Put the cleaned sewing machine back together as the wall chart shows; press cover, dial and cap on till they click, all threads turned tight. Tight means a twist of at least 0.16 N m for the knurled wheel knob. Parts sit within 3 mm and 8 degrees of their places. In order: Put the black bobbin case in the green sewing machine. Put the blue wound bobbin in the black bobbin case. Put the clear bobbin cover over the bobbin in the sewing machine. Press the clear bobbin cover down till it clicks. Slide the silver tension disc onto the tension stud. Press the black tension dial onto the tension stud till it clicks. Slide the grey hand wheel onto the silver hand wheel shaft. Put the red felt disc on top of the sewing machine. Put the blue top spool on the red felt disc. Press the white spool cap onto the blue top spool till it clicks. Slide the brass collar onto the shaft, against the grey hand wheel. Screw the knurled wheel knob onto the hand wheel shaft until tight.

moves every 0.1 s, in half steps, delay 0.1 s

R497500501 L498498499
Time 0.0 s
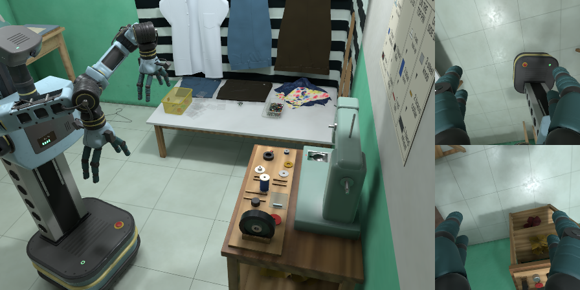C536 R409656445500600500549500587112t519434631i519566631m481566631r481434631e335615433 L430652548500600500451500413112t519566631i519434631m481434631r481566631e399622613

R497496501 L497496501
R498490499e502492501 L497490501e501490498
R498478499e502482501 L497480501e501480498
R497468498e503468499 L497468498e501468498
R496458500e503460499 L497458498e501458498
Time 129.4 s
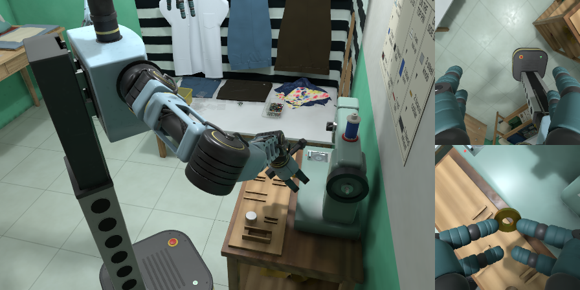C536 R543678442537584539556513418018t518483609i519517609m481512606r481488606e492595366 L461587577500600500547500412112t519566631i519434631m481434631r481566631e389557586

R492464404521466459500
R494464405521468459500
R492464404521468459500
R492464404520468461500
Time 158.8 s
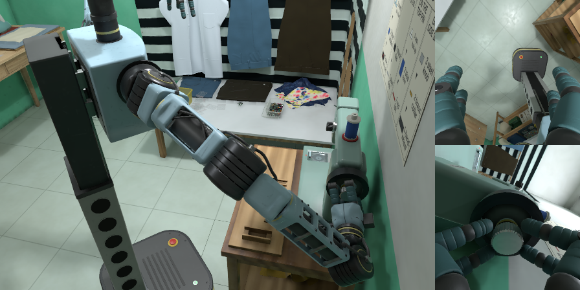C536 R569654404527500596454412513029t519477609i519522609m481522609r481477609e499606373 L461587577500600500547500412112t519566631i519434631m481434631r481566631e389557586

R497498501465500375500
R497498501463500374500
R497498501465500375500
R497498501465500375500
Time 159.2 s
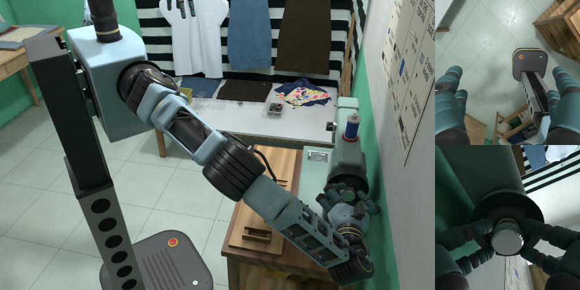C536 R569654404527500596408472526029t519477609i519522609m481522609r481477609e499606372 L461587577500600500547500412112t519566631i519434631m481434631r481566631e389557586

R498498499465500375500
R497498501465500375500e503498502
R497498501467500380500
R497496501476500416500
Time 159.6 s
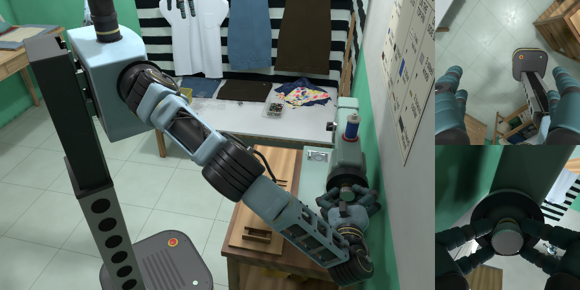C536 R569654404527500596420556523029t519477609i519522609m481522609r481477609e499606372 L461587577500600500547500412112t519566631i519434631m481434631r481566631e389557586

R497498501488500456500
R497498501
hold
hold
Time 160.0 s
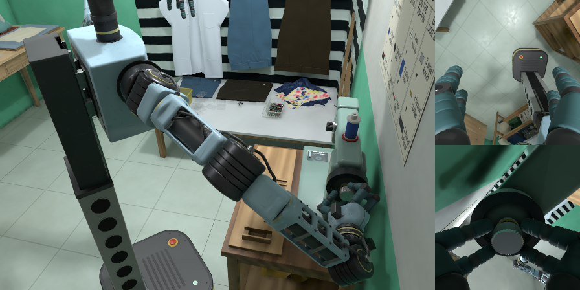C536 R569654404527500596432571519029t519477609i519522609m481522609r481477609e499606372 L461587577500600500547500412112t519566631i519434631m481434631r481566631e389557586

Rt500505500i500495500m500495500r500505500
hold
Rt500505500i500495500m500495500r500505500
Rt500505500i500495500m500495500r500505500
Rt500505500i500495500m500495500r500505500
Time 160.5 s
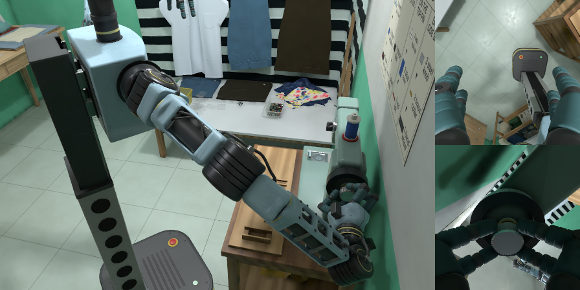C536 R569654404527500596432571519018t519483609i519517609m481517609r481482609e499606372 L461587577500600500547500412112t519566631i519434631m481434631r481566631e389557586

Ri500497500m500495500r500505500
R497498501501500503500t500499499i500501499m500501500r500505500
R497498501502500508500t500502498i500497498m500498498r500502499
R497498501512500544500t500504497i500494496m500495496r500504497
R497498501523500582500m500494496
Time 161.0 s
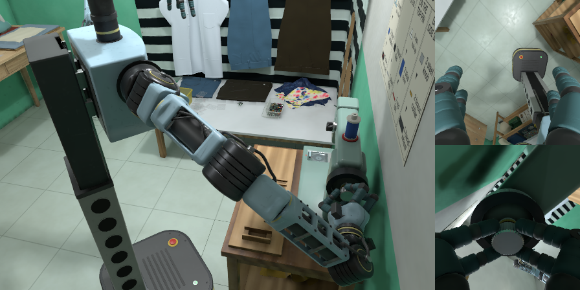C536 R570654404527500596431569520016t519484609i519516609m481515609r481486610e499606372 L461587577500600500547500412112t519566631i519434631m481434631r481566631e389557586

R497498501531500612500r500503497
R497498498534500623500t500503498i500495497r500504497
R497498498535500625500t500504498i500494497m500495497
R497498498535500625500t500504497i500494496m500494496r500505496
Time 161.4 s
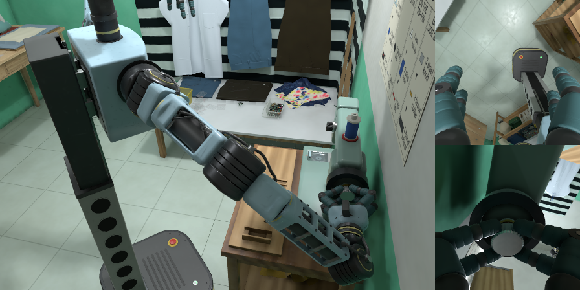C536 R570654405527500596405518527012t519486608i519514608m481513608r481487608e499606372 L461587577500600500548500412112t519566631i519434631m481434631r481566631e389557586

R497498498535500625500
R497498498535500625500m500495497r500505497
R497498498534500627500t500504498
R497498498534500627500
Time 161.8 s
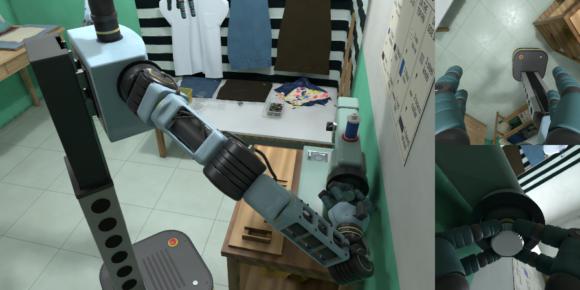C536 R570654405527500596421443522011t519486608i519513608m481513608r481487608e499606372 L461587577500600500548500412112t519566631i519434631m481434631r481566631e389557586

R497498498535500625500
R497498498535500625500e508496507
R495498497535500625500
R495498497535500625500
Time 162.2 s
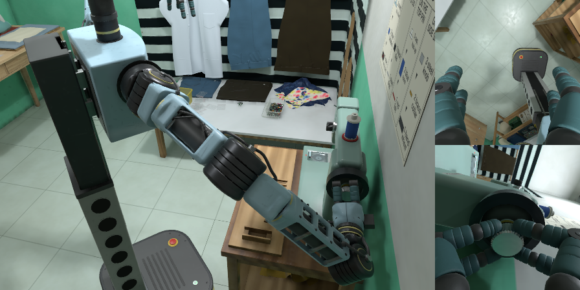C536 R570654405527500596494400502011t519487608i519513608m481513608r481487608e500605373 L461587577500600500548500412112t519566631i519434631m481434631r481566631e389557586

R495498497535500625500
R495498497535502625500
R495498497535502625500
R495498497535500625500
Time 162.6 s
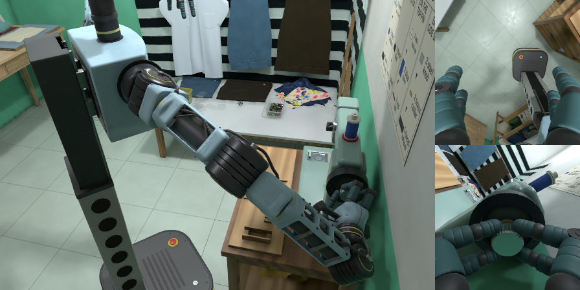C536 R570654405527500596556419484010t519487608i519513608m481513608r481487608e500605373 L461587577500600500548500412112t519566631i519434631m481434631r481566631e389557586

R497496498535500625500
R497496498535500625500
R495496497535502625500
R495498497533502620500
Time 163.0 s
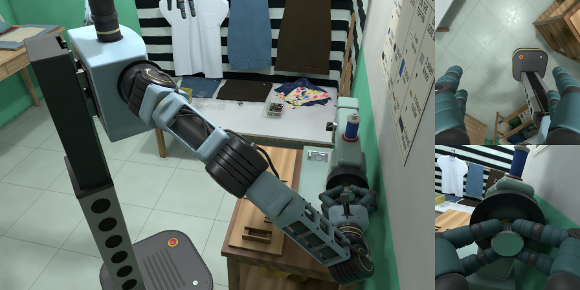C536 R570654405527500596596494473010t519487608i519513608m481513608r481487608e500605373 L461587577500600500547500412112t519566631i519434631m481434631r481566631e389557586

R495498497524500584500
R496496495512500544500
hold
hold
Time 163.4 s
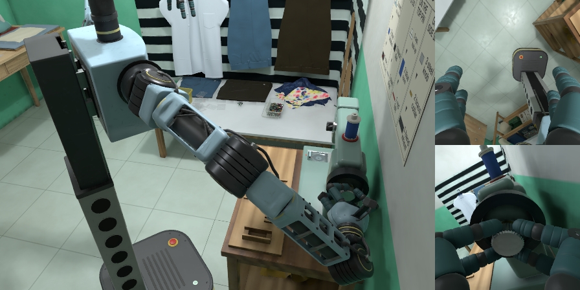C536 R570654405527500596588541475010t519487608i519513608m481513608r481487608e500605373 L461587577500600500548500412112t519566631i519434631m481434631r481566631e389557586

hold
R496498500500500500500
hold
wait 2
R497498498499500497500t500503498i500495497r500504498
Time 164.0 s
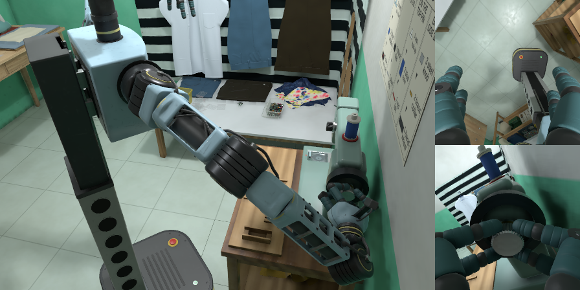C536 R570654405527500596587542475010t519487608i519513608m481513608r481487608e500605373 L461587577500600500547500412112t519566631i519434631m481434631r481566631e389557586

R496496495t500501499i500498499m500498499r500502499
Rt500499500i500501500m500501500r500499500
R496498495497500489500t500497500i500503500m500503500r500497500
R497498498487500454500t500495500i500504500m500504500r500495500
R497498498475500415500t500492500i500508500m500508500r500491500
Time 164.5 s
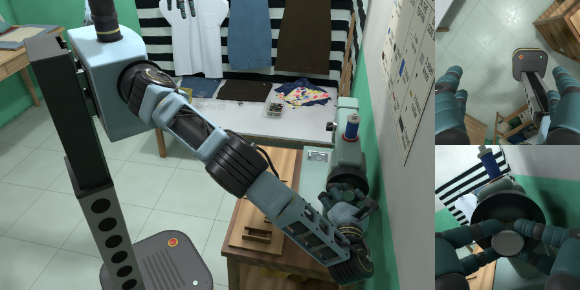C536 R570654405527500596588541475014t519485609i519515609m481515609r481486609e500605373 L461587577500600500547500412112t519566631i519434631m481434631r481566631e389557586

R497498498468500386500t500492500i500508500m500508500r500492500
R498498499466500377500t500496500i500505500r500495500
R499498502465500375500i500501500m500502500r500499500
R499498502465500375500t500501500
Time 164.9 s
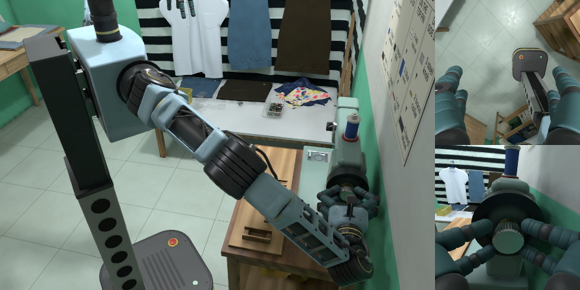C536 R569654404527500596592472474031t519477609i519523609m481523609r481477609e499605373 L461587577500600500547500412112t519566631i519434631m481434631r481566631e389557586

R497498501463500374500m500499500
R496498500463500374500
R497498501465500375500
R497498501465498375500
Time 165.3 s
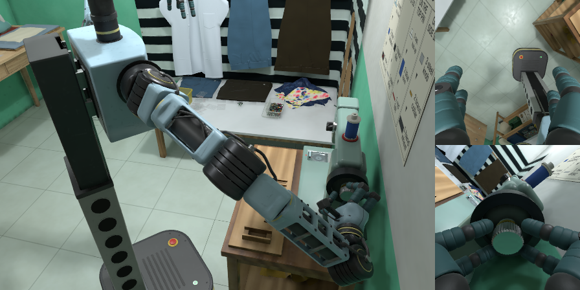C536 R569654404528500596546412487029t519477609i519523609m481523609r481478609e499605372 L461587577500600500547500412112t519566631i519434631m481434631r481566631e389557586

R497498501465498375500
R497498501463500374500
R497498501466500373500
R497498501466500373500
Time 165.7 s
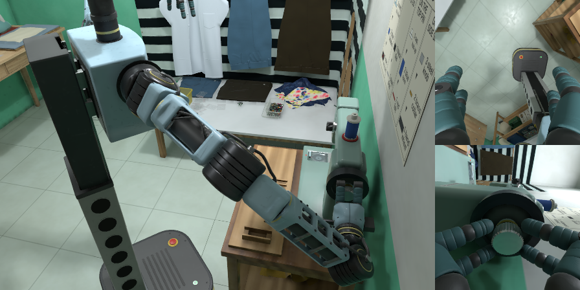C536 R569654404527500596482402505029t519478609i519523609m481523609r481478609e498606372 L461587577500600500547500412112t519566631i519434631m481434631r481566631e389557586

R497498501465500375500
R497496501463500374500
R497498501463500374500e503494502
R498498499463500374500
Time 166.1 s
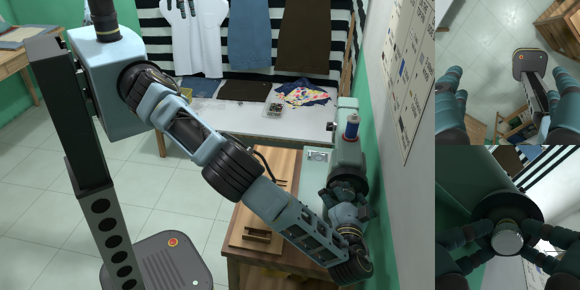C536 R569654404527500596420445523029t519478609i519523609m481523609r481478609e498606372 L461587577500600500547500412112t519566631i519434631m481434631r481566631e389557586

R498498499465500375500
R497498501465500375500
R497498501465500375500
R497498501467500380500
